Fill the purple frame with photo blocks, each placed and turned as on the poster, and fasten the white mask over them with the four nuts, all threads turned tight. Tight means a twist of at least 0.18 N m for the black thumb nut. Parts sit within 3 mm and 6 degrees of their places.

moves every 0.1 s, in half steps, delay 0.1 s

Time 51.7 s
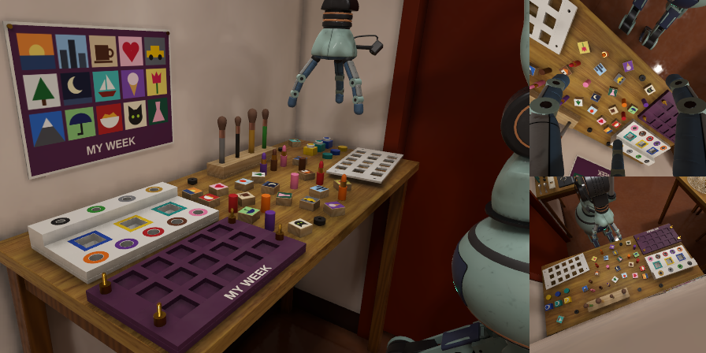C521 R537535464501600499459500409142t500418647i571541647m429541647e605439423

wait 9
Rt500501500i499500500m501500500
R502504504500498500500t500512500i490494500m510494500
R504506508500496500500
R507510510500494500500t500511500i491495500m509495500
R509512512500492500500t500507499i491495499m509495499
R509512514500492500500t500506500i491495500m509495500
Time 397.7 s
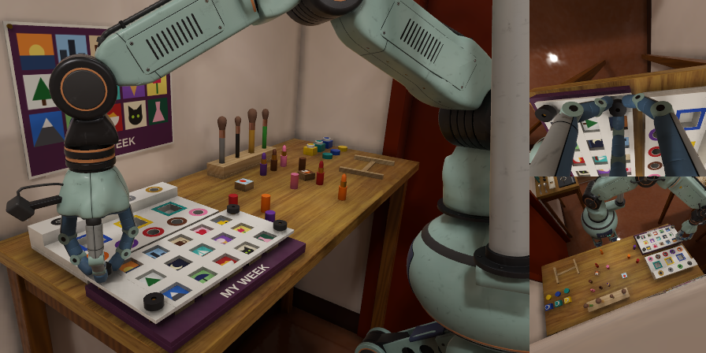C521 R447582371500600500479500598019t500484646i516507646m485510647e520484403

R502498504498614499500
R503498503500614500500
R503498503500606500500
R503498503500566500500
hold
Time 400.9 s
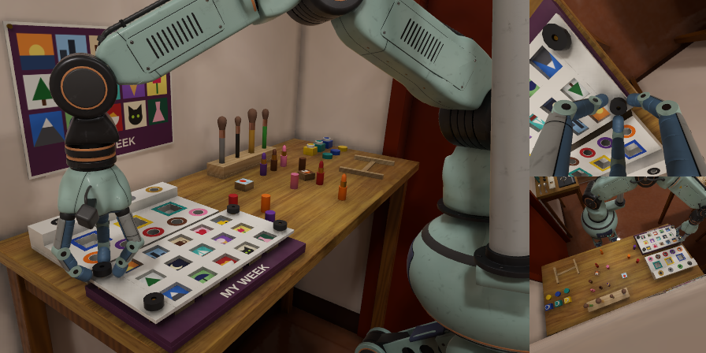C521 R447582372500600500401500512032t500476646i521512647m479513647e520484403

R500500500500382500500
R500500500500382500500
R500500500502384501500
R500500500502382501500
R500500500503382500500
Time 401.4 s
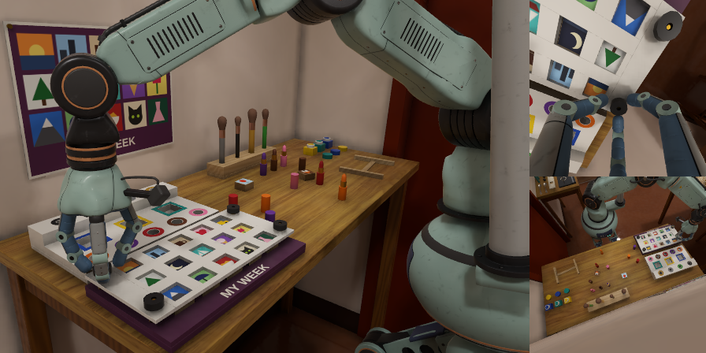C521 R447582372500600500447500415032t500476646i521512647m479513647e520484403

R500500500503382500500
R500500500500380500500
R500500500500382500500
R500500500502382501500
R500500500502382501500
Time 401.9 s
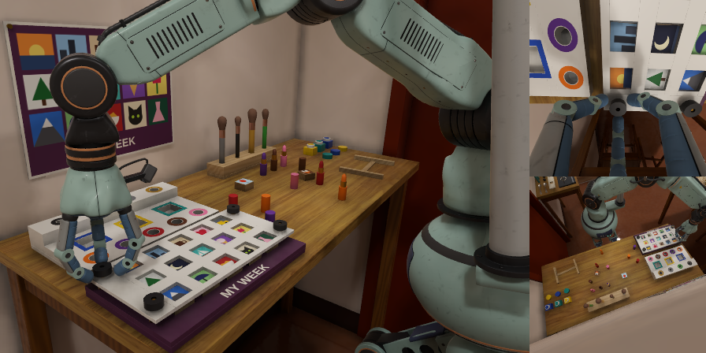C521 R447582372500600500554500416032t500476646i521512647m479513647e520484403

R500500500502382501500
R500500500500384500500
R500500500500392500500
R500500500502432501500
hold
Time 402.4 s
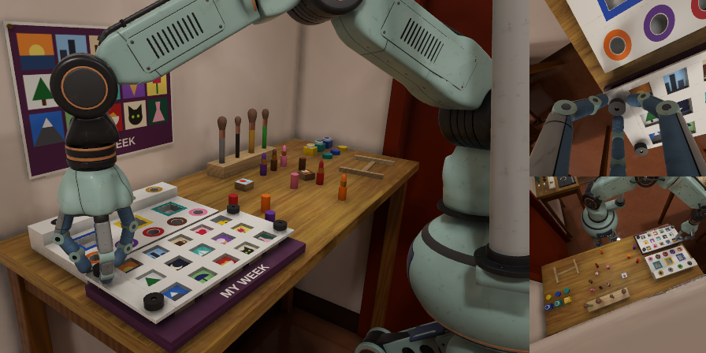C521 R447582372500600500600500508032t500476646i521512647m479513647e520484403

R500500500500496500500
hold
hold
Rt500504500i496498500m505496499
R497500500
